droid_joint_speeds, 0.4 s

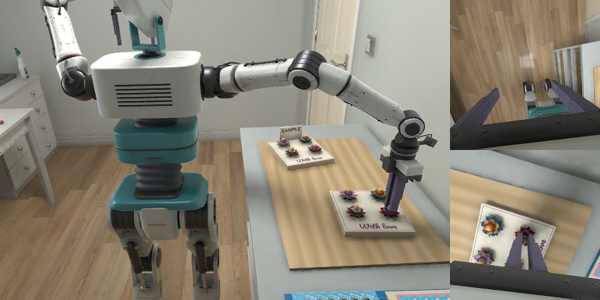R joints 64 137 -127 57 -38 61 -20, -209 -728 909, 0 0 -100, -99 -16 0, 13. L joints 150 21 -120 77 143 -101 46, 418 136 1280, 0 0 -100, 0 -100 0, 128. Torso joints 389. Base. Camera -1089 -287 1560, 89 4 -46, 3 -100 -3

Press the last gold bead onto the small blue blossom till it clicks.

[0.13, -0.06, -0.10, -0.08, -0.01, -0.02, -0.02, 0.97, 0.01, -0.02, 0.01, -0.01, 0.01, -0.01, 0.01, 0.00, -0.001, 0.000, 0.000, 0.000]
